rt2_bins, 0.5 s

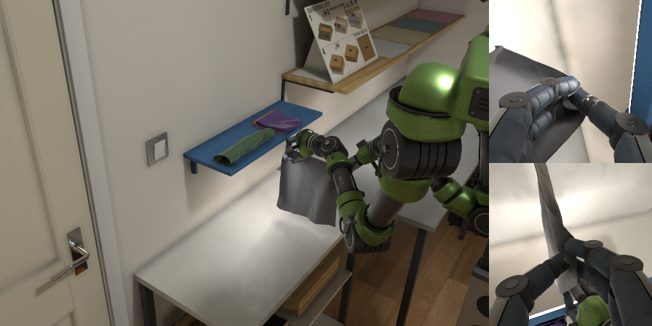R 453 -195 269, 64 31 -70, -21 95 23, 0, tips 0 -5 146, 12 4 147, -12 4 148. L 650 -177 270, 70 -15 -70, 66 -24 71, 0, tips 0 6 146, 12 -2 146, -12 -4 148. Camera -189 1071 1093, 55 -67 -50, -76 -64 1

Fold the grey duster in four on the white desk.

0 127 129 128 128 128 128 255 128 128 128 128 128 128 128 128 128 128 129 128 128 128 128 255 128 128 128 128 128 128 128 128 128
